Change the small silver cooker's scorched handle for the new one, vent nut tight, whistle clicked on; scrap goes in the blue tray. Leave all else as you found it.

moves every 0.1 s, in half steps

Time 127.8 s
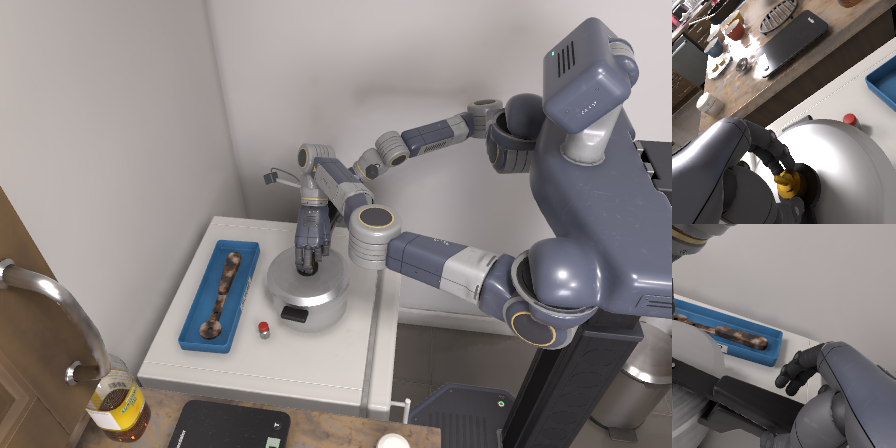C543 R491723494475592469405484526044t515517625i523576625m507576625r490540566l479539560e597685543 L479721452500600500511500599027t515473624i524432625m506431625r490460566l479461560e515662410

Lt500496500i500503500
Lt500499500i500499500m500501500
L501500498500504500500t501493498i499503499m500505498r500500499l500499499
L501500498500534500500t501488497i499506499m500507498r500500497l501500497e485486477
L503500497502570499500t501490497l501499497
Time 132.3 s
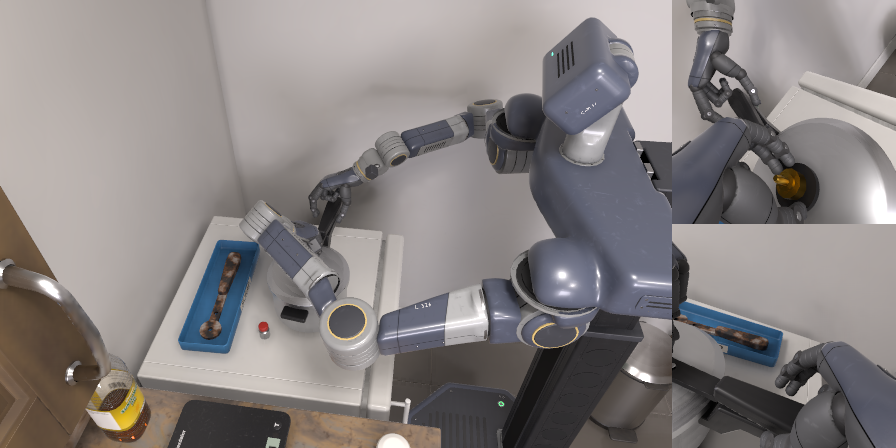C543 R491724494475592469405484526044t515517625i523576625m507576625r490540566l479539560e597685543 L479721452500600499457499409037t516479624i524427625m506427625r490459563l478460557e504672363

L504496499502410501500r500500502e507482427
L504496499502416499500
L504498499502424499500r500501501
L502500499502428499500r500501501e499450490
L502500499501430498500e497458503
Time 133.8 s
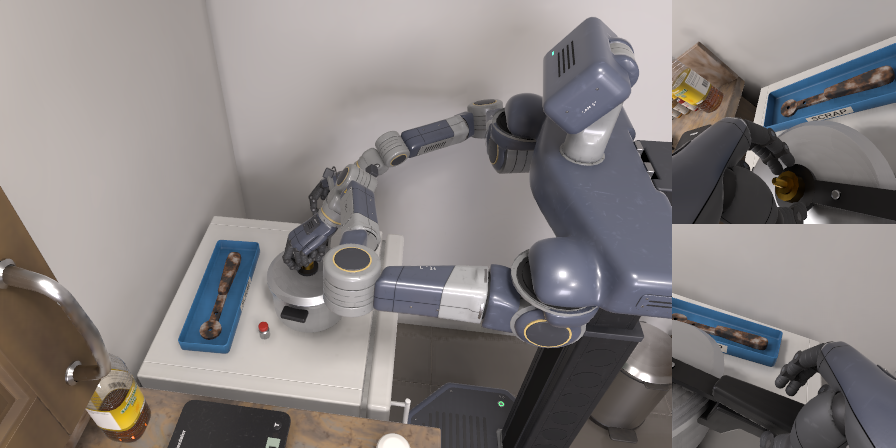C543 R491724495475592469405484526044t515517625i523576625m507576625r490540566l479539560e597685543 L479721452499600501591500541037t516479624i524427625m506427625r490460566l479461560e504659385

L503500497499400498500e527518590
L503500497499400498500
L502498499500404500500
L503502497500412500500t499498500i499502500m500502500e539500576
L501500496500440500500t499495500i499505500m500505500
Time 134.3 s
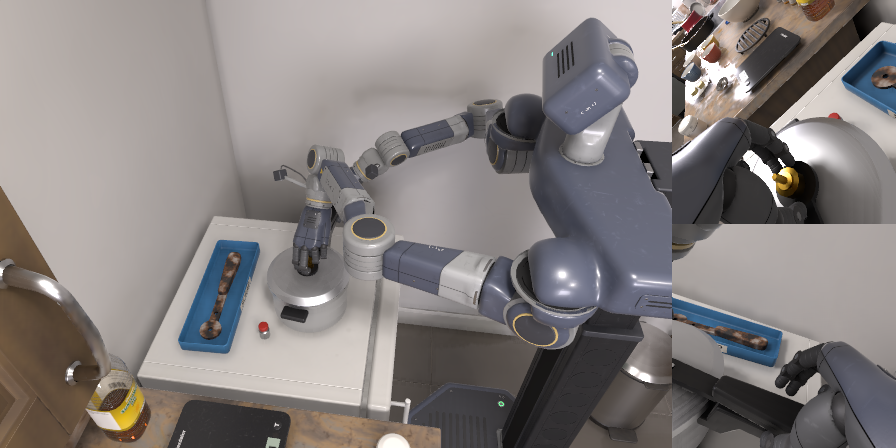C543 R491723495475592469405484526044t515517625i523576625m507576625r490540566l479539560e597685543 L480721453500600500522500598036t515479624i524428625m506428625r490460566l479461560e513663407

L499496496501476502500i500505500e514490527
L503500495500494500500t500496500i500505500m500505500
Lt500496500i500505500m500505500
L501498498t500496500i500501500m500505500
Lt500496500i500499500m500499500
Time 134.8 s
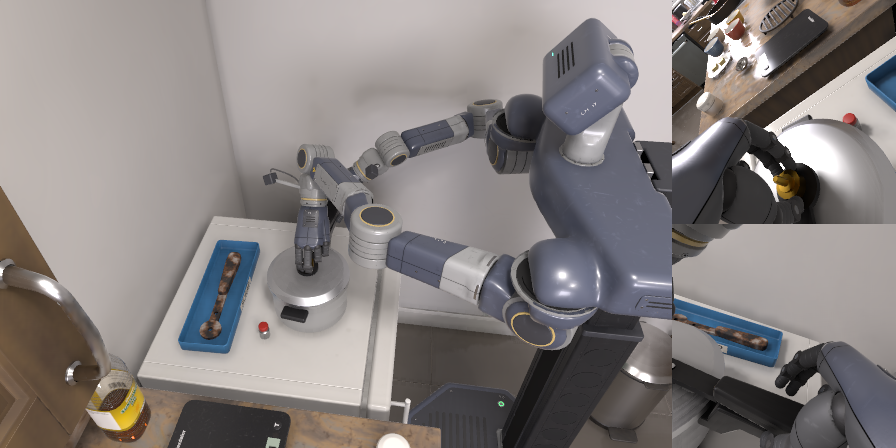C543 R491723494475592469405483526044t515517625i523576625m507576625r490540566l479539560e597685543 L479721452500600500510500599024t515473624i524433626m506434626r490460566l479461560e515661410

Lt501496499i500504499m500503499
L501500498500504500500t501490497i499508498m500507497r500500497l500500498
L501500498500530500500t501487496i499510497m500509496l501500497
L501498498501564502500t501486496m500509497r500500497
L501498498502586501500t501486496i498510498m500509497r500500497l501499497e465470433
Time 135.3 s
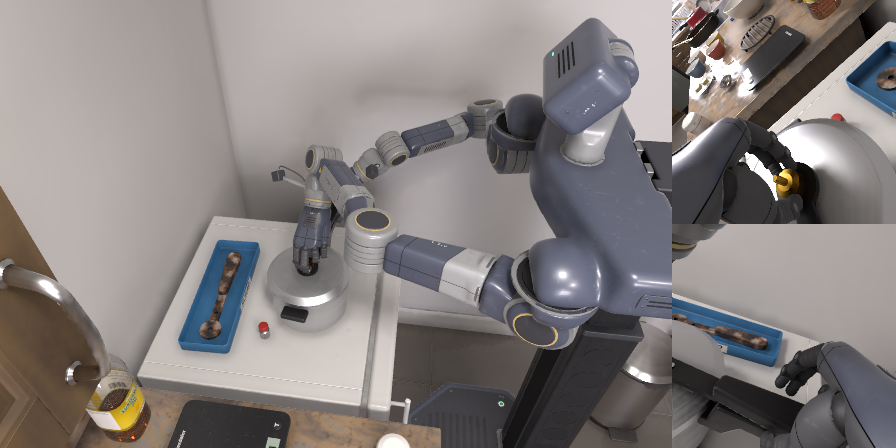C543 R491724495475592469405484526044t515517625i523576625m507576625r490540566l479539560e597685543 L479721452500600500526500596022t515471624i524434625m506434625r490460563l479461557e512660405

L501498498500596500500t502486496r500500497
L501498498500598500500r500500497l500500498
L501498498500598500500i499509497r500500497l500500498e476472420
L502498499500600500500
L502498499500600500500t502484495m500507497r500499498l500499498e486478410
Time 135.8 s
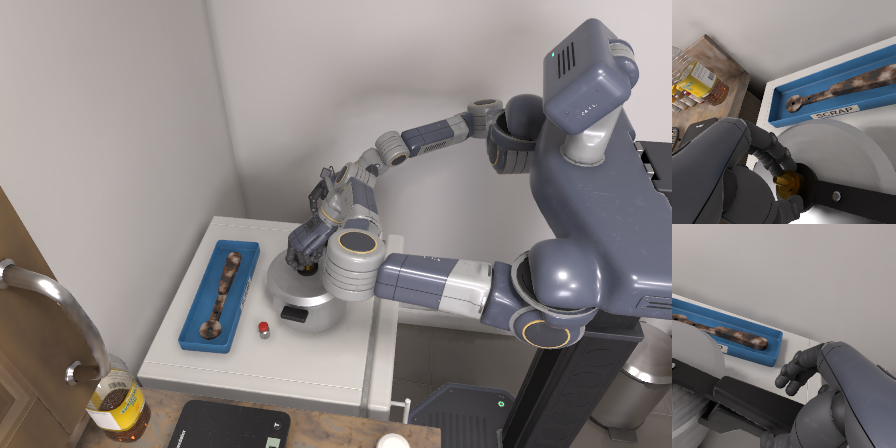C543 R491723494475592469405484526044t515517625i523576625m507576625r490540566l479539560e597685543 L479721452500600500593500538021t515471624i523435625m506435625r490460559l479460554e504652383

L502498499502598499500
L502498499502598499500e497492407
L502498499502594499500i499508498r499499499l500499499
L502498499501586502500e505500427
L502500499501580502500e507492448
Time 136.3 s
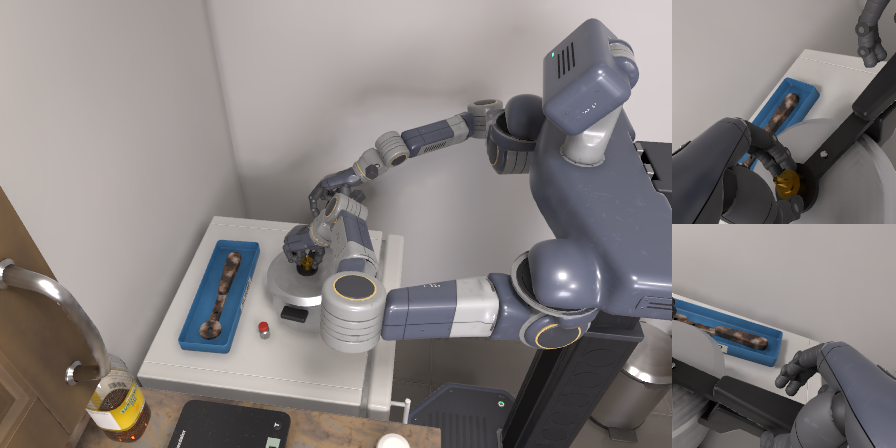C543 R491724494475592469405484526044t515517625i523576625m507576625r490540566l479539560e597685543 L479721452500600500586499449021t515472624i524435625m506436625r490459557l478459552e504650360

L502498499500574500500r500499499l500499499
L502498499502568499500
L502498499502564499500
L502498499501564502500
L502498501501566502500e499578502
